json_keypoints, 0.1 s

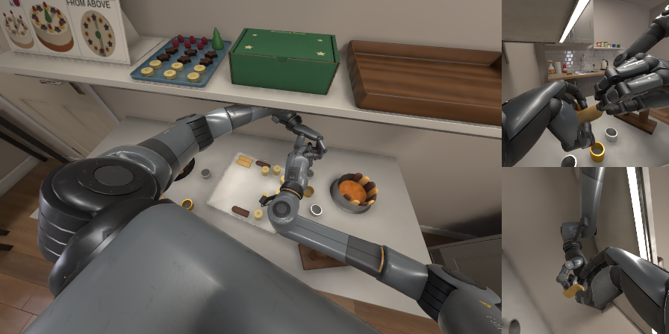R 492 46 202, 83 -25 -50, 56 42 72, 24, tips 17 27 123, 25 68 124, 6 68 124, -13 40 67. L 534 30 169, -56 -42 -71, -20 91 -37, 12, tips 17 -26 108, 26 -65 109, 6 -43 70, -13 -40 62. Base. Head 30 56. Camera 112 36 659, 48 28 -83, 50 -87 0
{"right": {"points": [392.8, 76.4, 261.7, 480.1, 37.0, 186.0, 504.8, 55.7, 217.8], "thumb": [16.8, 26.9, 123.4], "index": [25.4, 67.8, 124.3], "middle": [5.6, 67.6, 124.4], "ring": [-13.1, 40.2, 66.6]}, "left": {"points": [601.2, 79.7, 255.1, 530.8, 44.0, 163.4, 537.0, 15.2, 175.3], "thumb": [17.3, -25.8, 107.9], "index": [25.6, -64.9, 108.8], "middle": [5.6, -43.4, 70.3], "ring": [-13.2, -40.3, 62.5]}, "base": [0.0, 0.0, 0.000], "head": [0.525, 0.976]}

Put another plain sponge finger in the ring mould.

{"right": {"points": [406.2, 72.5, 255.1, 494.1, 33.7, 180.4, 516.7, 50.7, 208.9], "thumb": [16.8, 28.9, 123.4], "index": [25.4, 64.8, 124.3], "middle": [5.6, 64.6, 124.4], "ring": [-13.1, 40.2, 67.6]}, "left": {"points": [601.3, 79.6, 255.0, 531.0, 43.4, 163.6, 536.9, 15.8, 175.0], "thumb": [17.5, -25.9, 106.9], "index": [25.7, -63.4, 108.6], "middle": [5.6, -43.4, 70.6], "ring": [-13.1, -40.4, 62.4]}}
